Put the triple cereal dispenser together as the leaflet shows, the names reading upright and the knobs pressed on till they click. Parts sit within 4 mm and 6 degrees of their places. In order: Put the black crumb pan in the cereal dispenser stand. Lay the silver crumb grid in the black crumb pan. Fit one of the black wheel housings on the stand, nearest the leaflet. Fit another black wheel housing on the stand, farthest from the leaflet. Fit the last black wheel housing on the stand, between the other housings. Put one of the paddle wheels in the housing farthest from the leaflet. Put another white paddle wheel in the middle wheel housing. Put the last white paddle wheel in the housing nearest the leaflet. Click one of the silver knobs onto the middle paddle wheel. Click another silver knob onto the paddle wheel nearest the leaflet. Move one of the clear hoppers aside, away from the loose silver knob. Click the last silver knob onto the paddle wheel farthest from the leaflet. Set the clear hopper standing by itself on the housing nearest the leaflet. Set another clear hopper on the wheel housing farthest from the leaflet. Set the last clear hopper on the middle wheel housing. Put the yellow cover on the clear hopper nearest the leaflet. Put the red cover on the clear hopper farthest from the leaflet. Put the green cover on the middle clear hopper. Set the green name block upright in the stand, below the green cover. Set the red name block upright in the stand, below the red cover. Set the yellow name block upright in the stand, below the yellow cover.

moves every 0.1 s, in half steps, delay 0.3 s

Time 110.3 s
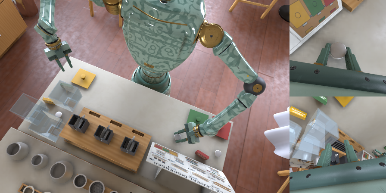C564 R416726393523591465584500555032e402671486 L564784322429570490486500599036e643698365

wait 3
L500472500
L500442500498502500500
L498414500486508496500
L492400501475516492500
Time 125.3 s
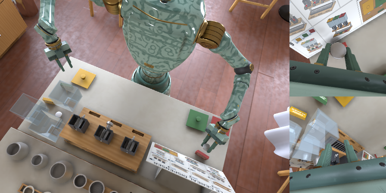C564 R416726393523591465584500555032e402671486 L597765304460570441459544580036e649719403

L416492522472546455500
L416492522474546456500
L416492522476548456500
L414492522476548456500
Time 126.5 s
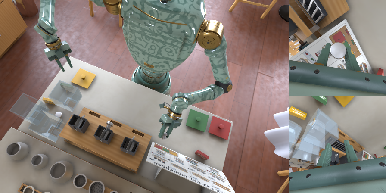C564 R416726393523591465584500555032e402671486 L540761318470571436587548512036e624734384

L408488519484538459500e410506466
L409486515489532468500e407502472
L431486500493520481500e431498478
L458486486497508493500e456492481
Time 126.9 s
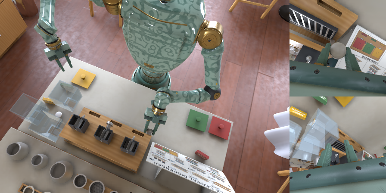C564 R416726393523591465584500555032e402671486 L521760322473570434596513475036e608737375

L480490487
L495494495500502500500
hold
hold
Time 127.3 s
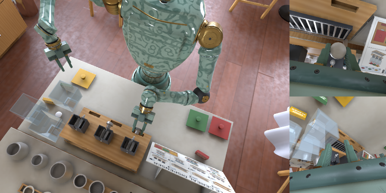C564 R416726393523591465584500555032e402671486 L508757321474571434593500463036e592736369

L498490498500498500500
L497480493500496500500
L495476491
L495480493500498500500
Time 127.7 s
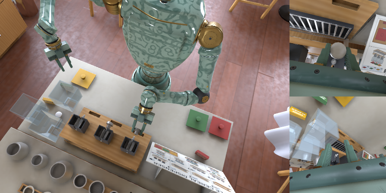C564 R416726393523591465584500555032e402671486 L507756321474571435593499462036e591736368

L495486491500498500500
L496492489
L494496485
L495498481
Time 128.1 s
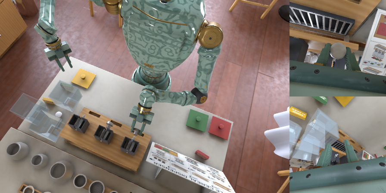C564 R416726393523591465584500555032e402671486 L506752319475571434593500464036e588735368

L493498479
L493500481
L496500489
hold
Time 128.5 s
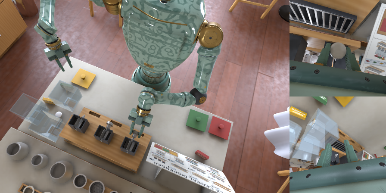C564 R416726393523591465584500555032e402671486 L505751316475571434593499464036e587734366

hold
hold
L501500494
L499500492
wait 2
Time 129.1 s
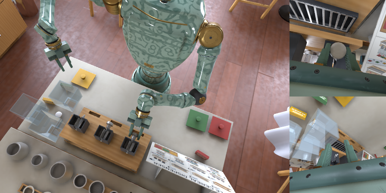C564 R416726393523591465584500555032e402671486 L504751314475571434593499464036e586733365

L496506485
L493510479
L493510477
L495510479
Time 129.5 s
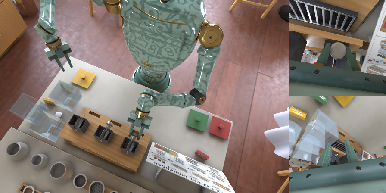C564 R416726394523591465584500555032e402671486 L504751313475571434593499464036e586733365

L499508490e503496492
L502506498
L505504509
L508500515
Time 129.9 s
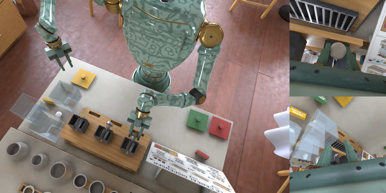C564 R416726394523591465584500555032e402671486 L504751313475571434593499464036e585733365

hold
L503500507
hold
hold
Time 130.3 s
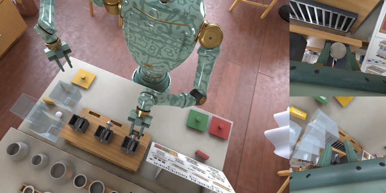C564 R416726393523591465584500555032e402671486 L504751315475570434593500464036e586734365

L502500500
L499500496502500498520
hold
L500500498
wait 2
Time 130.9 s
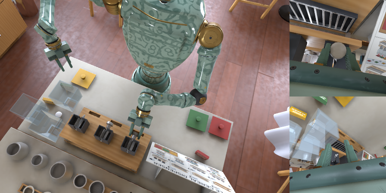C564 R416726393523591465584500555032e402671486 L504751314475571434593499464038e586733365

hold
R499518492505488509492 L508482515
R497538481511476520500 L516464531
R494548475516462527500 L531460535502502498500
R492550475522454530500 L548460533505510495500e534504505
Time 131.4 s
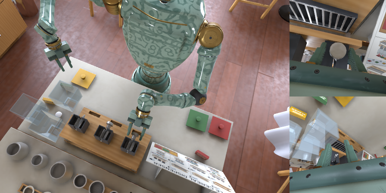C564 R416726393523591465583500556032e402671486 L505751314475571434593499464056e586733365

R493550477526450530500 L573462529510528487500e566488490
R493548477526450528500 L592466524517546478500e592470479
R495542477521460521500 L599468525520556477500e607452473
R497536481514474512500 L599466527521560479500e615440475
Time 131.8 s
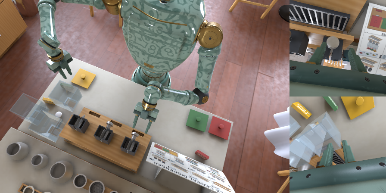C564 R415737388512598484562505578024e398677471 L513742322473573438591498458056e590735367

R498520490507488507500 L601464527521562483500e615432487
L601462527518564487500e615428501
L599464529516562490500e605430515
R500498502500500500500 L593466528515556494500e592436524
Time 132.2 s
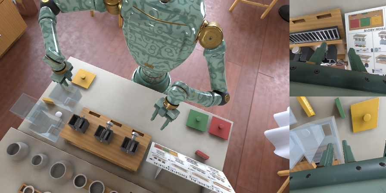C564 R414746383501600500539500592024e398682455 L534735328464585462564493424056e612726363

L572472521510536498500e567450524
L549478511506518499500
L525488506
hold
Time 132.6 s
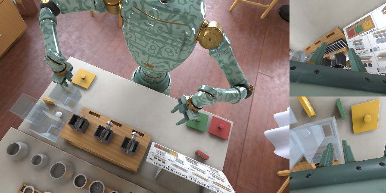C564 R414746383500600500538500592024e398683454 L553729333459590485529498404056e635712366

hold
hold
R502516500 L502498500
R502532500
R500540500
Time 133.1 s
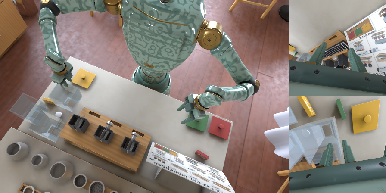C564 R414746383500600500538500592024e398683454 L559726335459591491522500402056e641707369

R500542502498502502500
R500536502
R500528500
R500516500
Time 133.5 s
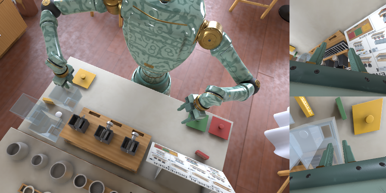C564 R414752383500600500538500592024e398685454 L559726335459591491522500402056e641706369

R502504500500500500500
hold
R500498500500500500476
hold
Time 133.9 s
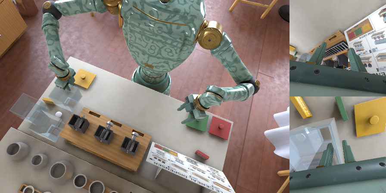C564 R414759383499600499539501592024e399688453 L559726335459591491522500402056e641706369

hold
hold
hold
hold
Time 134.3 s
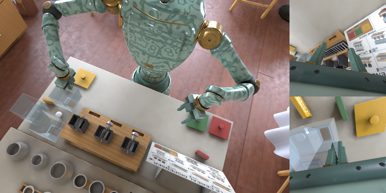C564 R414759383499600500539501592004e399688453 L559726335459591491522500402056e641706369

R502474500
R504446501
R510432499
R525432498
R555454494
R586478490
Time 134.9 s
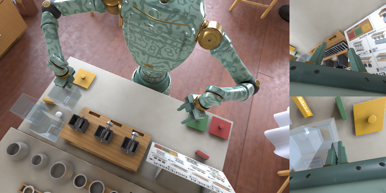C564 R414753383499600500539501592004e398686454 L559726335459591491522500402056e641706369

R601492489e508502449
R603498487e511504441
R603504489e513508439
R603504489500498498500
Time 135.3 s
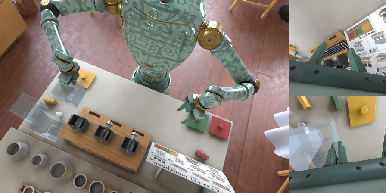C564 R426744382499600500539501592004e398683450 L559726335459591491522500402056e641706369

R603504489
R603504489
R603506489
R603506489
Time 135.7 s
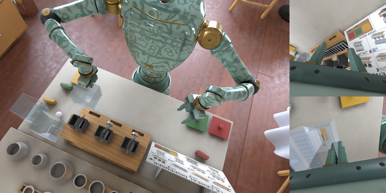C564 R448744379499600500539500592004e402685435 L559726335459591491522500402056e641706369

R603506489
R603506489
R601506489498498498500
R601508489
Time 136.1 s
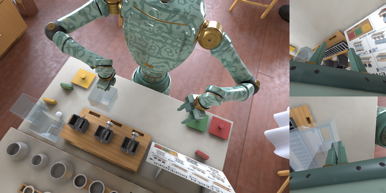C564 R471746377499600501539500592004e411687418 L559726335459591491522500402056e641706369

R596512490e575520442
R588518491
R557526494
R529532496
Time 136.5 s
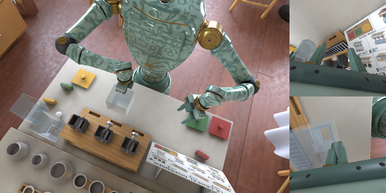C564 R494748375500600500538500593004e426688401 L559726335459591491522500402056e641706369

R508520499
R502506502
hold
hold
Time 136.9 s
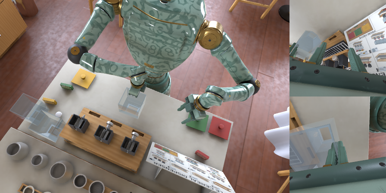C564 R507754373500600500538500593004e437694394 L560726335459591491522500402056e641706369

R500506500
R500514500498502502500
R502518500
R504516503
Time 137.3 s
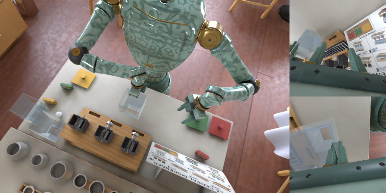C564 R508755374500600500538500593004e438695395 L559726335459591491522500402056e641706369

R502508502
hold
hold
R500502500500502500520
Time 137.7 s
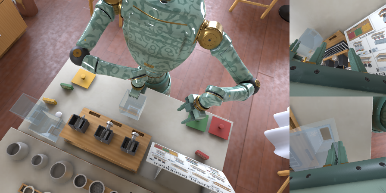C564 R508759374499600500539501592004e439697395 L559726335459591491522500402056e641706369

hold
hold
hold
hold
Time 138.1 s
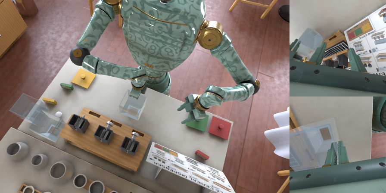C564 R508759374499600499539501592021e439697395 L559726335459591491522500402056e641706369

hold
R500474500
R500446500
R500426502500498500500
R496418501500496500500
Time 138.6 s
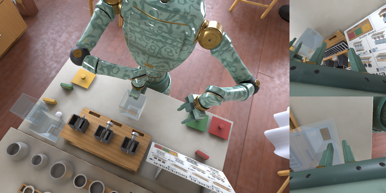C564 R508758374499600499539501592024e439697395 L559726335459591491522500402056e641706369

R473438502498494502500e477456503
R447468504495488505532e458480522
R416498506490478511500e439502544
R394520507488468514500
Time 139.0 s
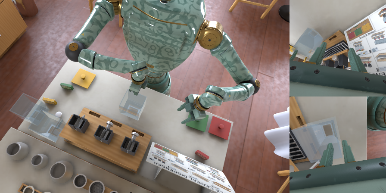C564 R507742374499600498537502593024e437686392 L559726335459591491522500402056e641706369

R386534507487462518500 L500500502
R386538505485460520500
R384540503485460522500
R383538499486460524500
